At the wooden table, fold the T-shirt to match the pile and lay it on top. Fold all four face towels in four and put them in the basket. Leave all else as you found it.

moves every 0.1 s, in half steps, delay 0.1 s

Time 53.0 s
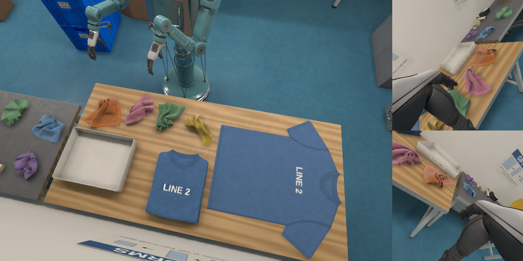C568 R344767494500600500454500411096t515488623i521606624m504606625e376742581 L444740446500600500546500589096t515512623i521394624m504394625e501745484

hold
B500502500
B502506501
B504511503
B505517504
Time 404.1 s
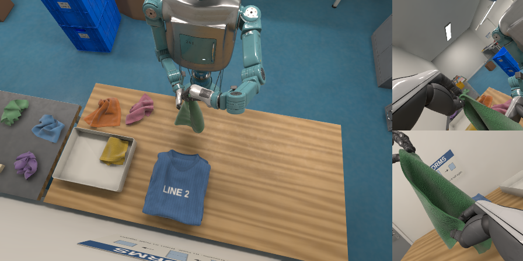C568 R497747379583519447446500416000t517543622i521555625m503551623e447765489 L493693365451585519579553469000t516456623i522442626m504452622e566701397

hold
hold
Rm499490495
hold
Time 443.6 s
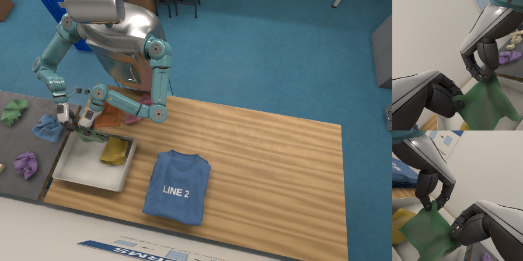C568 R346748355512595473501472404000t520543623i521560626m504554624e291737439 L366748351479595478538528588003t513459623i522442626m505440625e451741371

hold
R500500500
hold
hold
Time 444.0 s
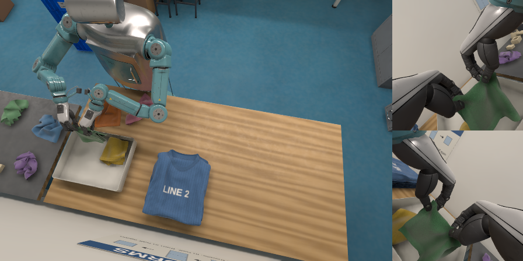C568 R346748355512595473501472404000t520543623i521560626m504554624e291737439 L366748351479595478538528588003t513459623i522442626m505440625e451741371

hold
hold
hold
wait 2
R494500491498500500500 L494500491498500500500
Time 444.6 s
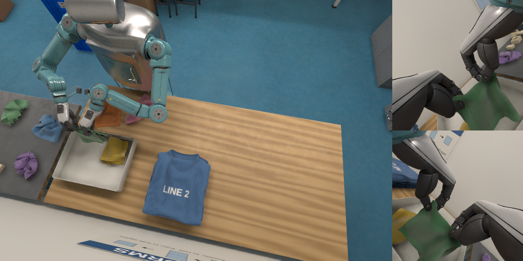C568 R346748355512595473501472404000t520543623i521560626m504554624e291737439 L366748350479595478538528588003t513459623i522442626m505440625e451741371

R486500478496500501500 L488500480496500501500
R479502465494500501500 L479502465494500501500
R475502456492500502500 L475504456492500502500
R472504452491500504500 L474504452492500502500
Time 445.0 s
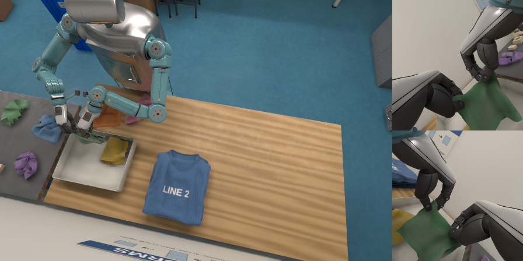C568 R344748351512595470501470405000t520543623i521560626m504555624e291737438 L364748346479595476537531588002t513459623i522442626m505440625e450741371

R474504452491500504500i498470485 L475504454492500502500
R477506454490500502500 L476506452490500502500
R477506454490500502500 L478506451490500502500
R477508454490500502500 L479508453491500504500
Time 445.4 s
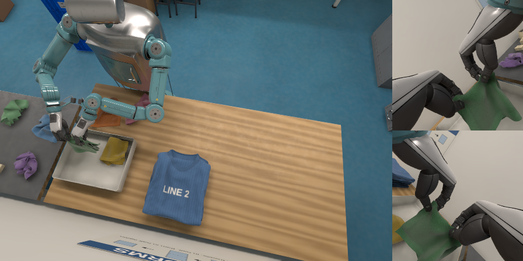C568 R338749340510593465502464407000t520544623i521560626m504555624e292737436 L358749336478593471537536586002t513459623i522442626m505440625e447740371

R477508454490502502500 L479508453491500504500e491492496
R479510453490502502500 L480510453490500502500
R481512455490500502500 L480512453490500502500
R481516455490500502500 L483516454490500502500
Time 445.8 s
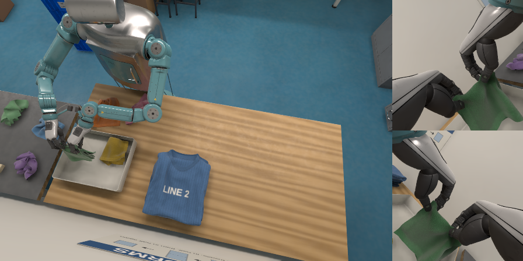C568 R333751330509591459502458409000t520544623i521560626m504555624e295737434 L354751326477591465536542583002t513458623i522442626m505440625e445738370

R481520457490500502500 L483520454490500502500
R483526456488500502500 L483526454488500502500
R483528456489500504500 L485528454489502504500
R485528456488500502500 L487530456489502504500
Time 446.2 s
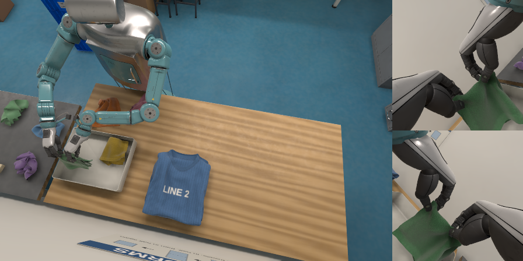C568 R330755320508588452503452412000t520544623i521561626m504555624e298738431 L350755316476588459536548580002t513458622i522442626m505440625e441738371

R485526454488500502500 L487528456488500502500
R487524454490502502500 L487524454488500502500
R487520454490502502500 L486518452490500502500t507465480e476490501
R489514457490500502500m501489494 L491516455490500502500e478486500
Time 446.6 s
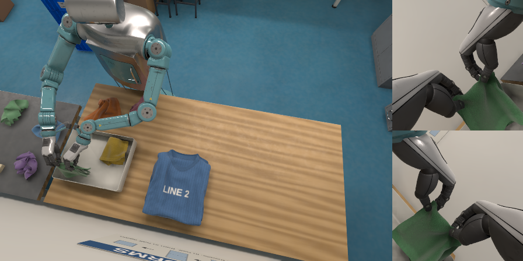C568 R326761310506584446504446416000t520544623i521561626m504555624e304739426 L347760306474584452535554576002t513458622i522442626m505440625e437739372

R490512461492500502500 L492514461492500502500
R492508469494500501500 L494508471494500501500m500515493
R494508481496500501500 L496506478496500501500
R496502491 Li497529486
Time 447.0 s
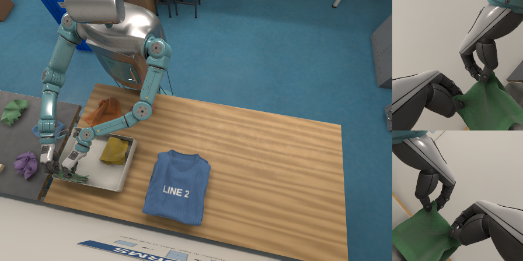C568 R324763302506581442504441419000t520544623i521561626m504555624e309735420 L345763298473581448535558574002t513458622i522441626m504440625e433736373

hold
L500500500t507464479i497529485
hold
hold
R500500500
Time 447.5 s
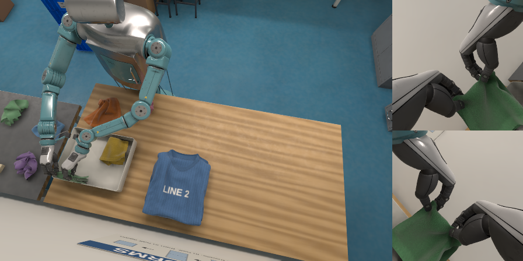C568 R324763300506580441504441420000t520544623i521561626m504555624e310735419 L345764296473581447535559573002t513458623i522442626m504440626e431736373

hold
R500502500 L500502500498500500500
R500510500498500500500 L500510500
R498522502495500503500 L498520502496500503500
R499532504493500504500 L499530504493500504500
R500534508492500502500 L498532509490500502500
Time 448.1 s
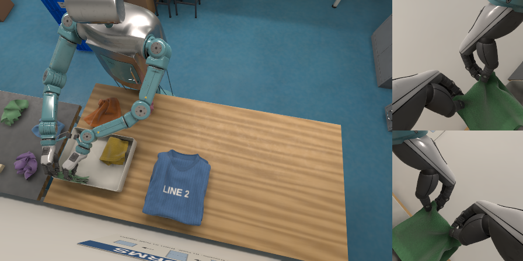C568 R324766301505580440505439421000t520544623i521561626m504555624e311736420 L345766296473580446534560572002t513458623i522442626m504440626e431737374

R503526514 L501526516494500501500
R505516524496500501500 L503516526496500501500
R505510536 L507510535
R507508546498500500500 L507508544498500500500
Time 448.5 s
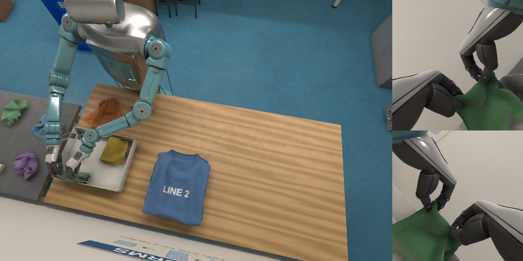C568 R324771303504577437505436423000t520544623i521561626m504555624e312743424 L345771300472577443533564569002t513458623i522442626m504440626e432742376

R507508546498500500500 L507510546498500500500
R507512544498500500500 L507512544498500500500
R505518538496500501500 L505518538498500500500e518518509
R504524532 L504524532496500501500
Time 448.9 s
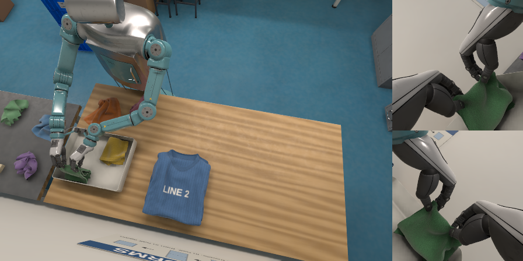C568 R326773313504576436506435424000t520544623i521561626m504555624e310752433 L346773309472576442533565568002t513458623i522442626m504440626e437748379

R503528528498500500500 L505530527
R503532528496500501500 L505532527498502500500
R505536527 L505534526496500501500i497529485
R505536526496500501500 L505536526496500501500
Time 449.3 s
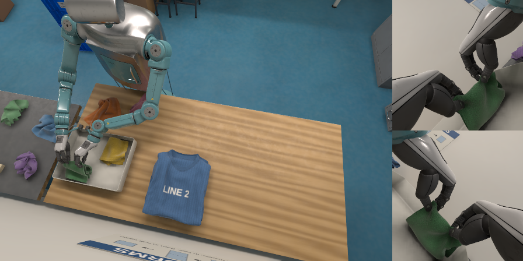C568 R327779319503575434506434425000t520544623i521561626m504555624e311758440 L347779315471575440533566567002t513458623i522442626m504440626e439752381

R505534524 L503536526496500501500
R505534524496500501500 L505534524
R504532520 L504530520496500501500
R503530518498500500500 L503528518
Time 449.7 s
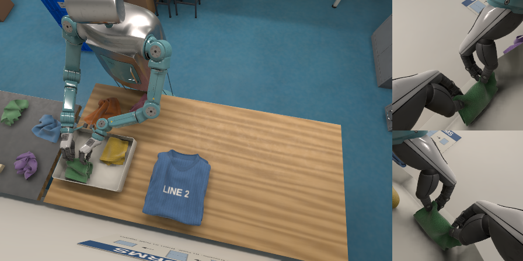C568 R328786325503573432506432427000t520544623i521561626m504555624e314763446 L348786321471573438533568565002t513458623i521441626m503440626e440756386

R502520512498500500500 L503522514498500500500
R502516510498500500500 L502516510
hold
hold
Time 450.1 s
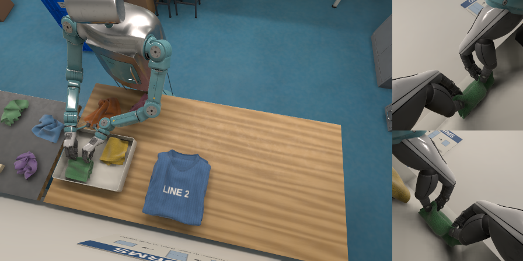C568 R328790327503573431507431428000t520544623i521561626m504555624e316765448 L348790323470572437532569564002t513458623i521441626m503440626e440758388

hold
hold
R500504500500500498500 L502502500504500499500
R498502502505502495500 L502500500510500498500
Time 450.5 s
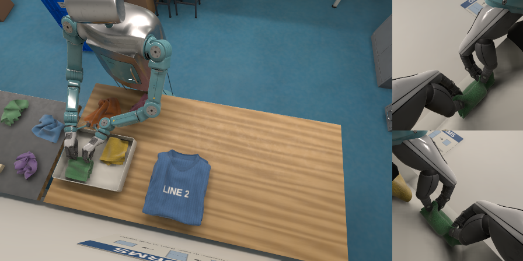C568 R328791327503574432507432427000t520544623i521561626m504555624e315765449 L348791324470572437532569564002t513458623i521441626m503440626e440758388

R498500502509502494500 L502496500515500495500e505490485
R500496502513500493500 L500492500519500494500
R500496502519500494500 L500496502522500496500
R499500504522500496500e464472485 L501498504524500495500
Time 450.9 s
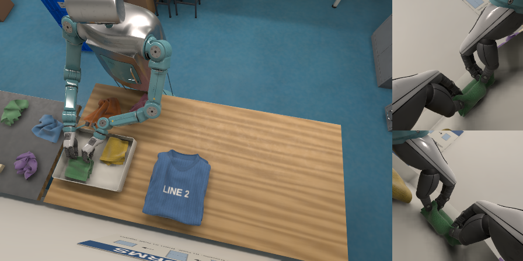C568 R328791328505579439504439421000t520544623i521561626m504555624e313763448 L349791324473580447534560572002t513458623i521442626m503440626e441757386

R499502506520498496500 L501500506522500496500
R499504506518498497500 L501504506518500497500m501515493
R501504504514500497500 L501504504514500497500
R500504502510500498500 L500502502510500498500
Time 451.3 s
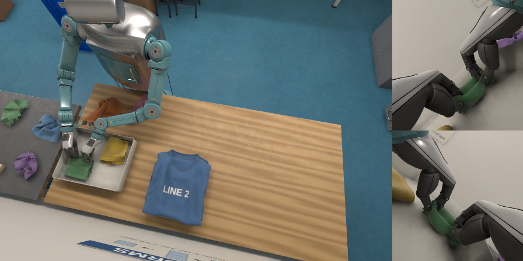C568 R329791330508587451503450413000t520544623i521561626m504555624e307758445 L349791326475588459536548580002t513458623i521442626m503441625e441755384

R500502502 L500502502
hold
hold
Li498529485
hold
hold
L502500500
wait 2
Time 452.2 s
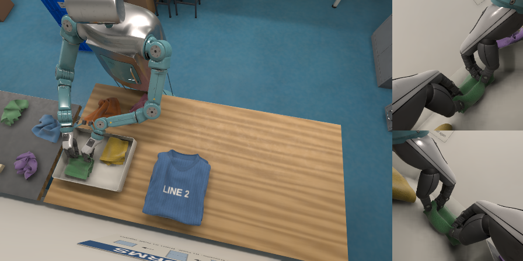C568 R329792330508588453503453412000t520544623i521561626m504555624e306757444 L349791326475589461536545581002t513459623i521442626m503441625e441754384

hold
Rt500532482i498472487m501490495 Lt507466482i498527487m502514494
Rt498517492i499481493m500495498 Lt505480492i499517493m502509496
Rt496496500i499496498m500504501 Lt503501500i500502498m501501499
Rt495489501i499500499m500506501 Lt502508501i499497499m500498499
Rt494488501i499501499m500507501 Lt502509501i499497499
Rt494490501m500506501 Lt502507500
Rt497495500m500503500 Lt501505500
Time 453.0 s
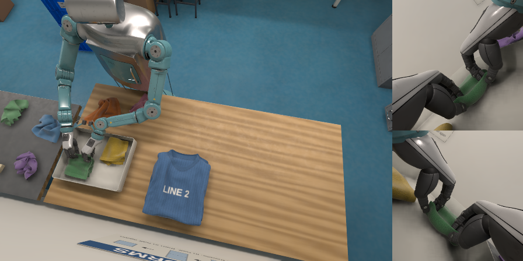C568 R329792330508588453502453412010t517535624i521560625m504560625e306757444 L349792326476589461536545582012t515466624i521439625m504439625e441754384

Rt499500500m500499500 Lt500501500
Rt501499500i500503500m500502500 Lt499502500i500497500m500497500
hold
Lt500501500
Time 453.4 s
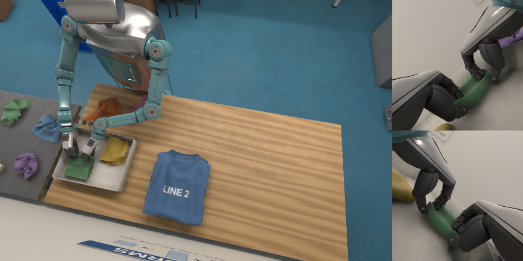C568 R329792330508588453502453412017t514530624i521562625m504563625e306757444 L349792326476589461536545582018t515470624i521437625m504437625e441754384

hold
Rt500496500i500504500m500504500 Lt500503500i500496500m500496500
hold
hold
hold
